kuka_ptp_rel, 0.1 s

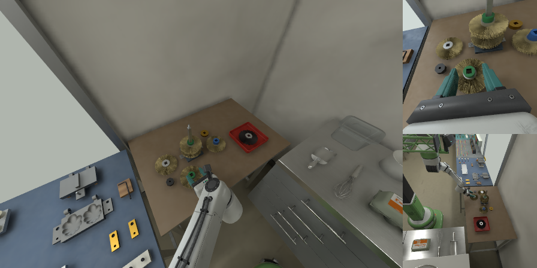R joints -86 60 129 126 12 -60 102, 733 52 71, 82 6 -57, 7 -100 0, 56. Torso joints 581. Base. Head -31 50. Camera 508 156 648, 55 -33 -77, -52 -86 0

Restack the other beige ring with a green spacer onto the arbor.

PTP_REL {A1 -0.56, A2 -0.19, A3 0.33, A4 -0.04, A5 0.30, A6 0.33, A7 0.19}
